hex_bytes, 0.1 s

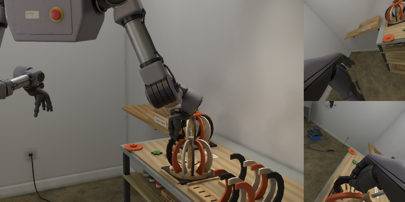R 95 506 1580, -5 100 6, -38 -8 92, 1, tips 15 38 124, 21 56 125, 5 54 125, -12 43 55, -28 40 51. L -526 438 1773, 0 100 0, -29 0 -96, 96, tips 15 12 123, 26 -105 124, 5 -106 125, -16 -106 122, -40 -102 103. Base. Camera 697, 0 21 98, 100 0 0

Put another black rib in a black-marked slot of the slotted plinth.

8078088078057F87F0FFF800800800800800800800800800800800800800800800800800800800800800000800800800800800800800800800800800800800800800800800800
